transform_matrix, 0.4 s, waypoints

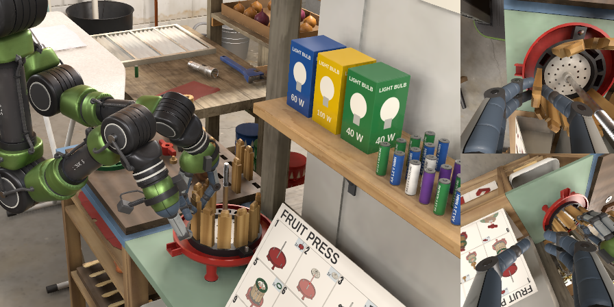R 330 -478 1031, 48 22 -85, 13 94 31, 22, tips 0 -20 145, 12 19 147, -12 19 146. L 433 -302 954, -6 0 -100, 100 7 -6, 7, tips 0 12 145, 12 -12 146, -12 -12 146. Base. Camera -115 -1528 1773, 41 79 -46, 90 -44 3
right matrix: -0.870 0.128 0.476 0.330 0.257 0.941 0.218 -0.478 -0.420 0.312 -0.852 1.031; gripper: 0.022; thumb: 0.000 -0.020 0.145; index: 0.012 0.019 0.147; middle: -0.012 0.019 0.146
left matrix: -0.067 0.996 -0.062 0.433 0.998 0.067 -0.004 -0.302 0.000 -0.062 -0.998 0.954; gripper: 0.007; thumb: 0.000 0.012 0.145; index: 0.012 -0.012 0.146; middle: -0.012 -0.012 0.146
base: 0.000 0.000 0.000

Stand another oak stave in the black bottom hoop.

right matrix: -0.874 0.118 0.472 0.330 0.248 0.943 0.222 -0.478 -0.419 0.310 -0.853 1.032; index: 0.012 0.018 0.147; middle: -0.012 0.018 0.146
left matrix: -0.059 0.996 -0.069 0.433 0.998 0.058 -0.007 -0.303 -0.003 -0.069 -0.998 0.938; gripper: 0.000; thumb: 0.000 0.001 0.140; index: 0.012 -0.001 0.142; middle: -0.012 -0.003 0.142
